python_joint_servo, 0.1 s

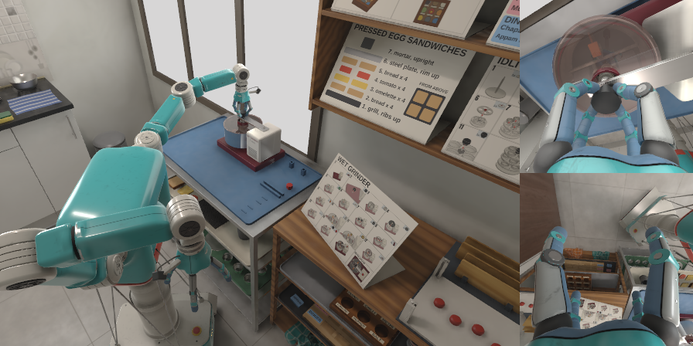R joints 12 147 8 108 -31 87 110, 316 -365 336, 0 0 -100, 0 100 0, 126, tips 0 -73 123, 72 0 123, 0 72 123, -72 0 123. L joints 88 93 -80 54 -78 98 -47, 425 683 210, 1 1 -100, 89 -45 0, 30, tips 0 21 123, 22 0 122, 0 -23 123, -22 0 122. Torso joints 359. Base. Camera 443 -835 1035, 4 78 -63, 100 -5 0
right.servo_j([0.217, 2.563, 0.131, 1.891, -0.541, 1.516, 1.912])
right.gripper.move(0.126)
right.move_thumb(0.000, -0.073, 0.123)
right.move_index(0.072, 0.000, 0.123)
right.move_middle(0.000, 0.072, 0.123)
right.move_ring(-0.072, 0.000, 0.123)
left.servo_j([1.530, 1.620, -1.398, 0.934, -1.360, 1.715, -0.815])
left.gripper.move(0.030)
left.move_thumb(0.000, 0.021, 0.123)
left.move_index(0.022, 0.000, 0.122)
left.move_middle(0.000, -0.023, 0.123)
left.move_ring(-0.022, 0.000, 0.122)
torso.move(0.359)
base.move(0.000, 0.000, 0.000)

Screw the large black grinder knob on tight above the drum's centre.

right.servo_j([0.220, 2.561, 0.129, 1.892, -0.542, 1.516, 1.912])
left.servo_j([1.512, 1.617, -1.366, 0.930, -1.373, 1.731, -1.320])
left.gripper.move(0.016)
left.move_thumb(0.000, -0.009, 0.103)
left.move_index(-0.016, 0.000, 0.094)
left.move_middle(0.000, 0.017, 0.093)
left.move_ring(0.016, 0.000, 0.094)
